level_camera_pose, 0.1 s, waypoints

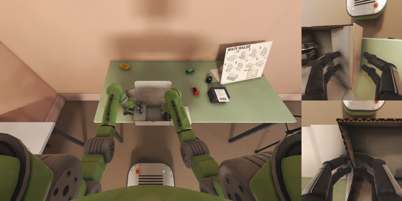R 122 794 396, 0 100 6, -100 0 -3, 0, tips 18 -3 144, 18 10 144, -18 7 138, -18 -7 138. L -105 753 395, 38 92 0, -92 38 1, 54, tips 19 35 146, 18 -36 146, -18 -36 147, -18 35 146. Base. Head 0 57. Camera 817, 0 84 54, 100 0 0
R531699349500600506400500497000t500500500i500500500m500500500r500500500 L474688349538592500408538501054t500500500i500500500m500500500r500500500 B500500500 E500500

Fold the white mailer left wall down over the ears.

R530700349498600505400499496000t500513493i500485494m500484492r500517492 L474689349538593500407538501051t500495500i500500501m500501500r500495500 E499498
